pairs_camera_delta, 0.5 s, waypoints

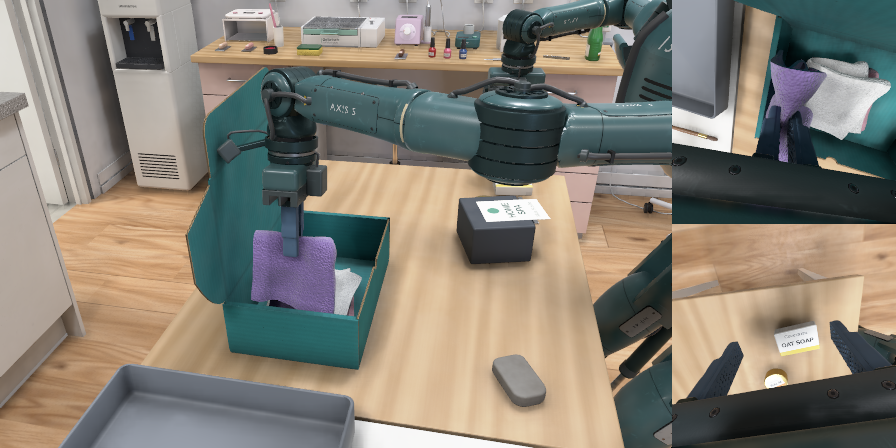R 380 -217 1322, 2 87 50, 99 4 -12, 97. L -59 29 838, -1 94 33, 22 -32 92, 10. Base. Camera 1411, -3 -87 -50

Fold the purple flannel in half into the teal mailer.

R: position x=+0 y=+0 z=+0 | L: position x=+8 y=+13 z=+39 rotation rx=-7.2 ry=-0.8 rz=+1.9 grip=-4 | base forward=+0 left=+0 turn_left=+0.0
